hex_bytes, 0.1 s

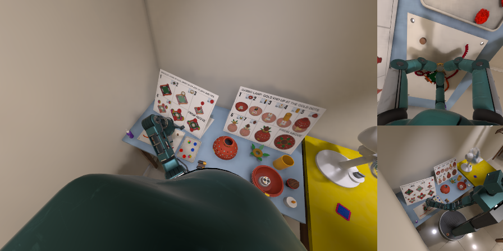R -123 698 375, 1 100 0, -61 1 -79, 16, tips 0 -16 136, 15 8 136, -14 8 136. Base. Camera 1487, 0 84 55, 100 0 0

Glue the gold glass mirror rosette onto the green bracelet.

75681C8077FD7F76D9FD5800800800800800800800800800800800800
